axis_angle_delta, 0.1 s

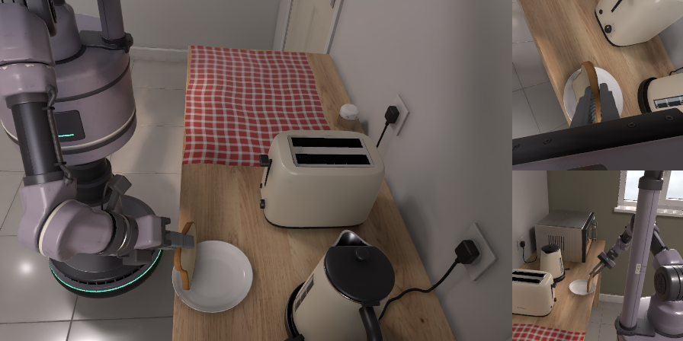R 496 327 124, -35 63 -69, 20 78 60, 10. Camera 926 351 764, -69 15 -71, 9 99 12

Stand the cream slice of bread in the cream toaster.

position: 0.6 2.5 2.8; rotation: -0.98 0.22 0.00 8.0; gripper: 1.0
